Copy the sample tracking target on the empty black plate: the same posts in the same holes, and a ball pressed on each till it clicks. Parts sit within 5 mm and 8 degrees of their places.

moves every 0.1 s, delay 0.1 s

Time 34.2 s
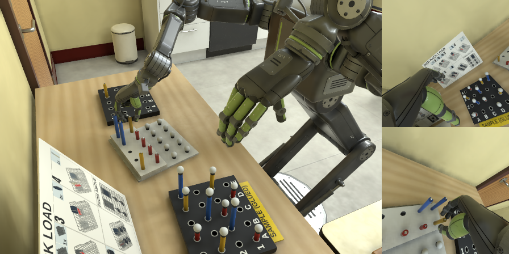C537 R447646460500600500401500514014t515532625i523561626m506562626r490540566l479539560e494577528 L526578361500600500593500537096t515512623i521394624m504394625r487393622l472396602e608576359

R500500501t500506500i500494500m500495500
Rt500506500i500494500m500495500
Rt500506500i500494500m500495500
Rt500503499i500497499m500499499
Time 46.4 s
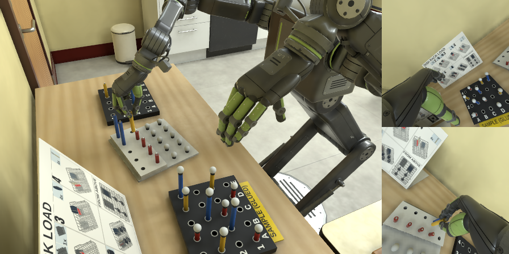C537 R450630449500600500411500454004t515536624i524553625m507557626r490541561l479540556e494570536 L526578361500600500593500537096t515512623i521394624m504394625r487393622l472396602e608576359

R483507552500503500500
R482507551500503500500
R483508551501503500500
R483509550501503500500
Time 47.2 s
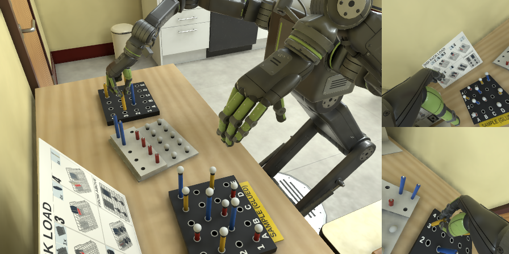C537 R436638489500600500408500462004t515536624i524553625m507557626r490541561l479540556e497576564 L526578362500600500593500537096t515512623i521394624m504394625r487393622l472396602e608576359

R499508504e500501500
R500504501
R501501500i500499500l500500499
hold
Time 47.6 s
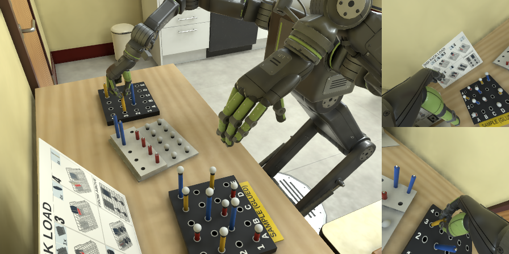C537 R435642491500600500407500462004t515536624i524553625m507557626r490541561l479540556e497576564 L526578361500600500593500537096t515512623i521394624m504394625r487393622l472396602e608576359

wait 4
R501499500
hold
hold
hold
R500500500
R500502500
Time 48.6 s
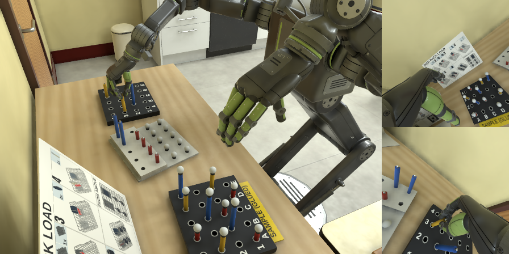C537 R436642490500600500407500462004t515537624i524554626m507557626r490541561l478540555e497577564 L526578361500600500593500537096t515512623i521394624m504394625r487393622l472396602e608576359

R500504501
R500503501
R500502501
R500502501
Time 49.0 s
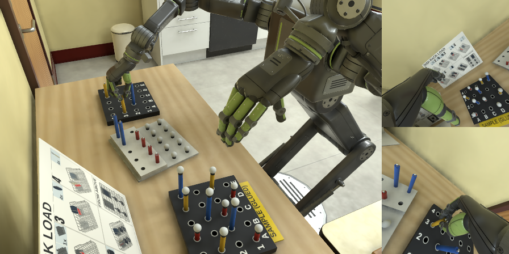C537 R435643490500600500407500462004t515537624i524554626m507557626r490541561l478540555e497577564 L526578361500600500593500537096t515512623i521394624m504394625r487393622l472396602e608576359

R500502501
R501502501
R502502501
R503503501
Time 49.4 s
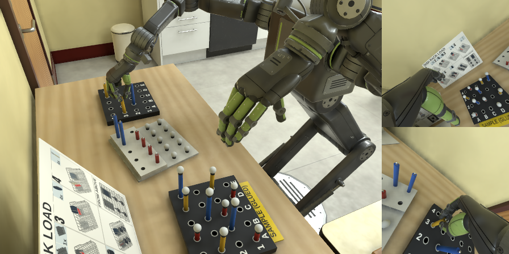C537 R435645490500600500407500462004t515537624i524554626m507557626r490541561l478540555e497578564 L526578361500600500593500537096t515512623i521394624m504394625r487393622l472396602e608576359

R503504501
R502504501
R502503501
hold
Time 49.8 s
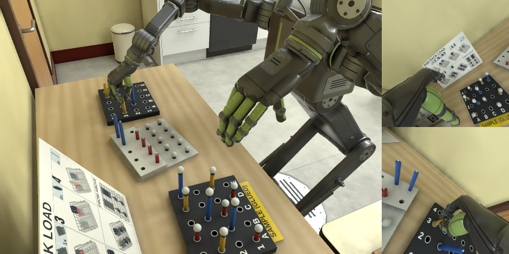C537 R436647490500600500407500462004t515537624i524554626m507557626r490541561l478540555e497579564 L526578361500600500593500537096t515512623i521394624m504394625r487393622l472396602e608576359

hold
hold
Rt501503500m500497499
R500498501t500501500i500499500m500499500
R500497501t500499500i500502500m500502500
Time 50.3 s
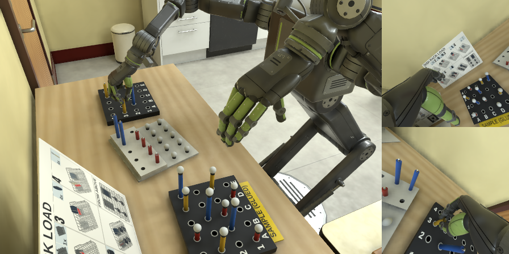C537 R436647490500600500407500462004t515536625i525554626m507557626r490541561l478540555e497579564 L526578361500600500593500537096t515512623i521394624m504394625r487393622l472396602e608576359

R501495501t500497500i500504500m500504500
R501489501t500493499i501509500m500507499r500500501l500500501
R501482500t500491499i499512499m500508499r500500502l500500502
R504480496t500495500i499509500m500505500
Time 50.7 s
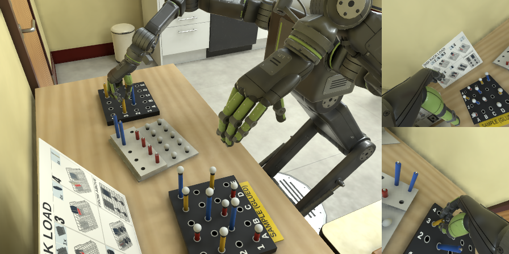C537 R436643490500600500407500462017t515530624i525561626m507564625r490541562l478540556e497577564 L526578362500600500593500537096t515512623i521394624m504394625r487393622l472396602e608576359

R509482490i499504500r500500502l500500502
R518488480r500500502l500500502
R525494470m500499500
R530500463r500500502
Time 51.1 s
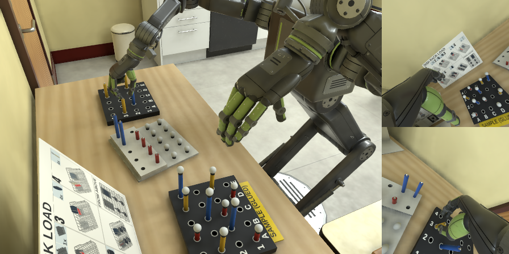C537 R441638484500600500407500462023t515528625i524566626m507566626r490541564l478540558e497575563 L526578362500600500593500537096t515512623i521394624m504394625r487393622l472396602e608576359

R532503460l501500501e494495472
R531504458l501499501e494496466
R527503457e495498463
R524504456
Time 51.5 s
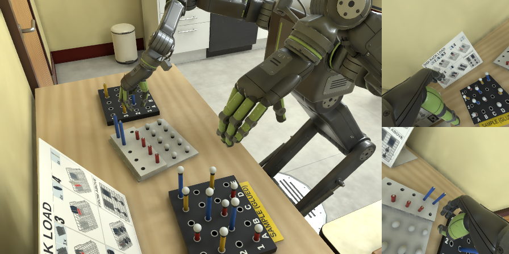C537 R454639466500600500407500462022t515528625i524565626m507565625r490541566l479539559e494573551 L526578361500600500593500537096t515512623i521394624m504394625r487393622l472396602e608576359

R521504455
R518505453
R516505453
R514507458
